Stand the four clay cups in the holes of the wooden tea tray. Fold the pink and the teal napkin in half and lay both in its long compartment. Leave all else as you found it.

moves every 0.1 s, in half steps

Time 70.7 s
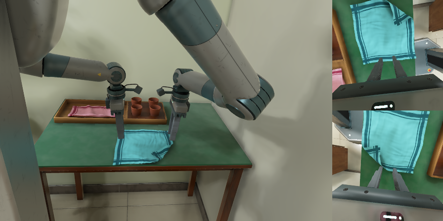C527 R516635458491600498489501599038e553551382 L463634453509600502512500401036e381548417

hold
hold
hold
hold
R492512506501500502500 L498508496500502496500
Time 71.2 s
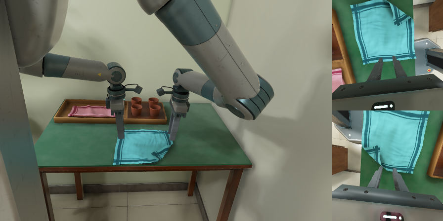C527 R516635458491600498489501599038e553551382 L464634453509600501512500401036e381548417

R484528513502500504497 L498518494503502490500
R479546517502502506500 L497526493502502484500
R479552517 L499532492501502482500
R486544503 L500536494502502484500
R495532487 L500538494501502487500
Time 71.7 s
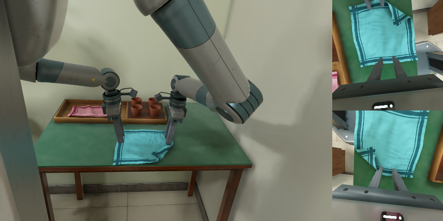C527 R513644461489599499490500599035e548556384 L464640452518598502511500401036e377552415

R500516474 L500536496
R503506471 L500530496
R502500478501500502500 L498518496
hold
L497502499
